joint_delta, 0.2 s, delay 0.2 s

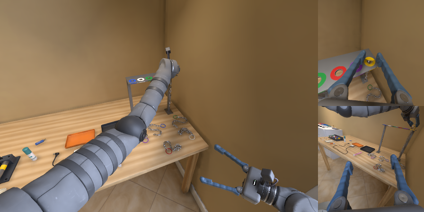R joints -11 38 -4 126 112 -51 116, 430 -121 219, 45 88 -12, 86 -39 33, 124. L joints 70 -11 -6 42 149 53 4, 931 102 389, 93 2 -36, 2 -100 0, 35. Camera 106 17 702, 79 16 -59, 20 -98 0

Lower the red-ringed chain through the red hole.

L500500500500500500500507
